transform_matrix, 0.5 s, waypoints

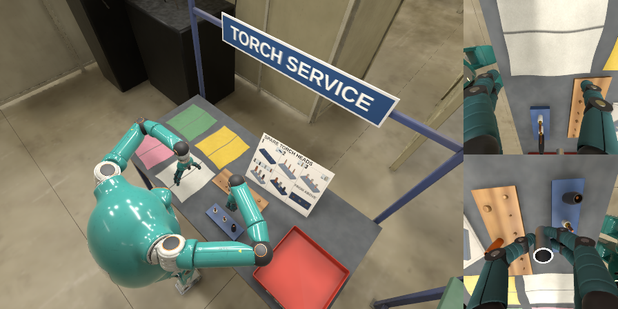R 398 -213 988, 1 0 -100, -100 1 -1, 15, tips 0 -16 145, 12 13 145, -12 20 147. L 341 94 988, -2 -1 -100, 100 -10 -1, 126, tips 0 75 145, 12 -74 147, -12 -74 147. Base. Camera 6 -566 2166, 41 41 -82, 70 -71 0
right matrix: -0.008 -1.000 0.007 0.398 -1.000 0.008 -0.002 -0.213 0.002 -0.007 -1.000 0.988; gripper: 0.015; thumb: 0.000 -0.016 0.145; index: 0.012 0.013 0.145; middle: -0.012 0.020 0.147
left matrix: 0.097 0.995 -0.015 0.341 0.995 -0.097 -0.007 0.094 -0.009 -0.014 -1.000 0.988; gripper: 0.126; thumb: 0.000 0.075 0.145; index: 0.012 -0.074 0.147; middle: -0.012 -0.074 0.147
base: 0.000 0.000 0.000

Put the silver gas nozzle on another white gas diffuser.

right matrix: -0.008 -1.000 0.003 0.329 -1.000 0.008 0.000 -0.201 0.000 -0.003 -1.000 0.978; gripper: 0.000; thumb: 0.000 -0.008 0.142; index: 0.012 0.010 0.144; middle: -0.012 0.008 0.143
